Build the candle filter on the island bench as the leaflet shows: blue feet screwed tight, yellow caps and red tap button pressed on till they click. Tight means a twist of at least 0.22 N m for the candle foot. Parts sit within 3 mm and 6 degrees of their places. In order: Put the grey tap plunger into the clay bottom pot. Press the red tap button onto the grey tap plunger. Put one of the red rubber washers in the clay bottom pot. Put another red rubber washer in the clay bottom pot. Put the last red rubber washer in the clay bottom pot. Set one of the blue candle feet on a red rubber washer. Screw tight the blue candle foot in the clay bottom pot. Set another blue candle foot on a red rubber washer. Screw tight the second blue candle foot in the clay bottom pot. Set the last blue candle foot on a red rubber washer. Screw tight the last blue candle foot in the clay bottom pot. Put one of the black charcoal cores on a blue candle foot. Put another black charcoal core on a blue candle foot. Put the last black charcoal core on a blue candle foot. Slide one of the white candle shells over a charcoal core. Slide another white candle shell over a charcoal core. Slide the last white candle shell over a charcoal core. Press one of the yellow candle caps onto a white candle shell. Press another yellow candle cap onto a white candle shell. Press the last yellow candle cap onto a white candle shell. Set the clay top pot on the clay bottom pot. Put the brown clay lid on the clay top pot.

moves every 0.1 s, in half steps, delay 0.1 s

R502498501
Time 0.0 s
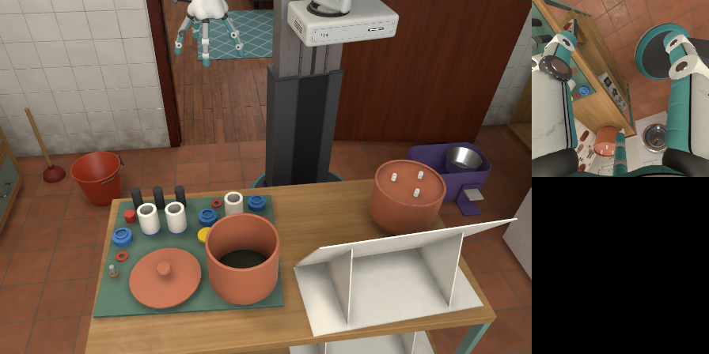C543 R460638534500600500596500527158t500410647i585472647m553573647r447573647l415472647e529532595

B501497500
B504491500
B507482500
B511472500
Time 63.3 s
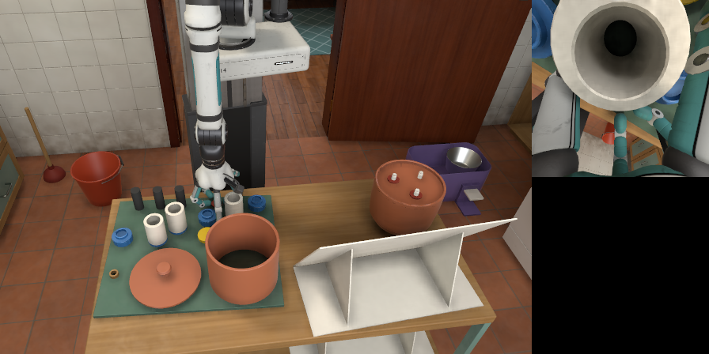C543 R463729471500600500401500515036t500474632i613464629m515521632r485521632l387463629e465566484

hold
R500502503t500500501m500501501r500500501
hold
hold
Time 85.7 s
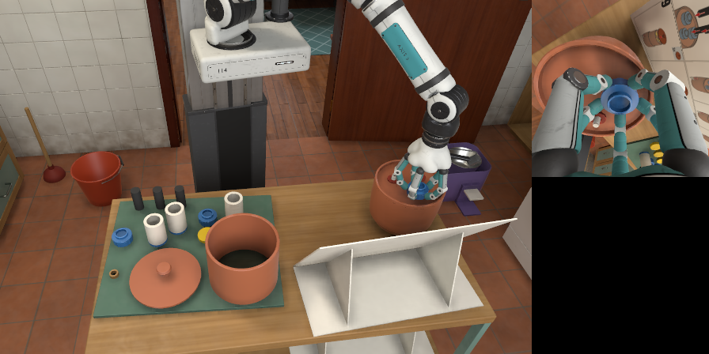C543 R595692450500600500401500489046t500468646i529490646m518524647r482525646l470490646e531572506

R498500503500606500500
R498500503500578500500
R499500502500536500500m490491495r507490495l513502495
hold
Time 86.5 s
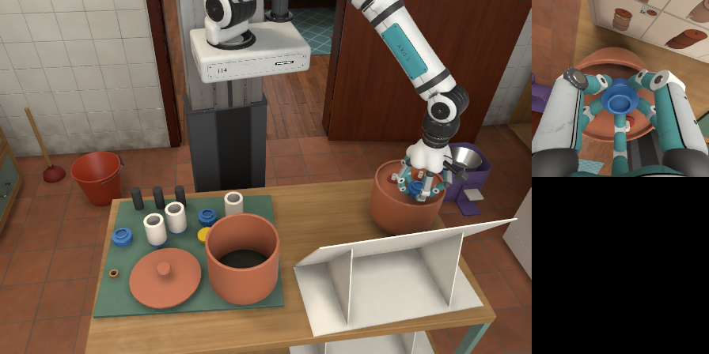C543 R595692450500600500412500547047t500468647i530490646m518525647r481525646l469490647e531572506

R499500502500508500500m500501500
R498500503500506500500t500499500i501500500m500501500r499500500
R496498502500498500500t500499500r499500500l499499500
R496498502498460499500t500496500i503499500m501502500r498502500l497498500
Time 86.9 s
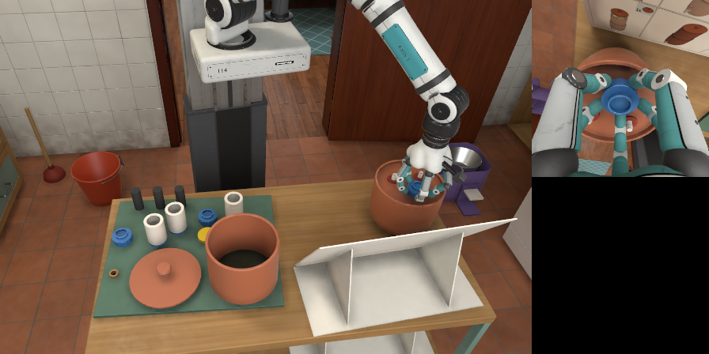C543 R595692450499600500413499549050t500466647i531490646m519526647r480526646l468490647e531573506

R497498500498418499500m502503500
R499496502500398500500m502502500
R499496502502396501500t500500499i502499500m502502500l499500500
R498498503500396500500t500501500m501501499r500501500
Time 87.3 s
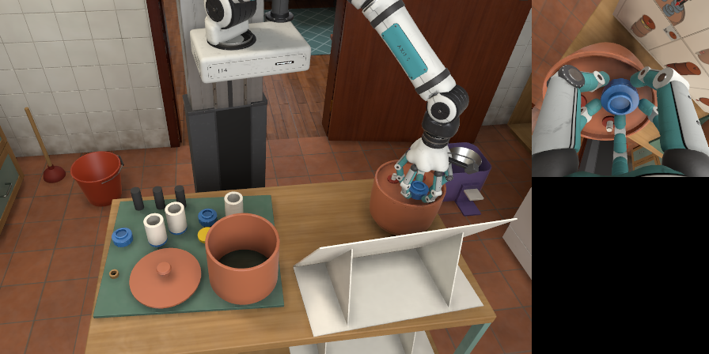C543 R595692450499600500401499484056t500463646i533489647m521529647r479528646l466488647e531573506

R496498502501396498500
R497496500501396498500
R497496500500398500500
R499498502500398500500
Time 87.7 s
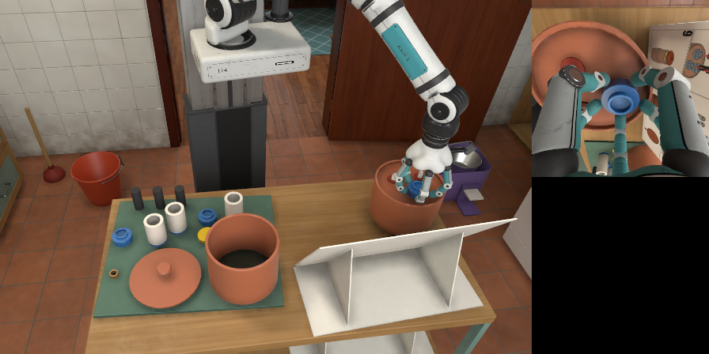C543 R595692450500600500440500420056t500464647i534489647m521529646r479529646l466489647e531572506

R498498503500396500500
R497498500500396500500
R497496500500396500500
R497496500500396500500
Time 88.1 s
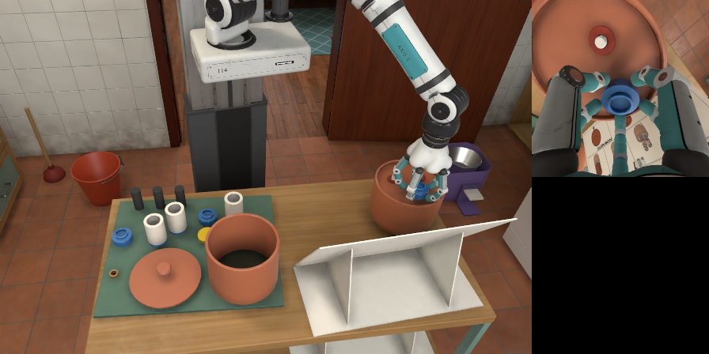C543 R595692450500600500523500403056t500464647i534489647m521530646r479529646l466489647e531572506

R498496503500396500500
R498498503500396500500
R499498502500396500500
R497498500500396500500
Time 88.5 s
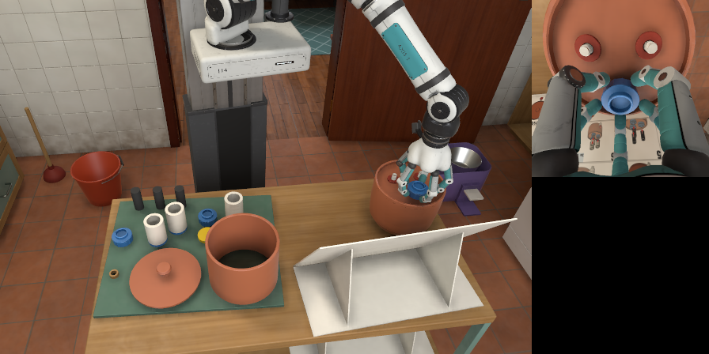C543 R595692450500600500584500446056t500464647i534489647m521530646r479529646l466489647e531572506

R496498502500396500500
R496496502500396500500
R499496502500396500500
R499498502500396500500
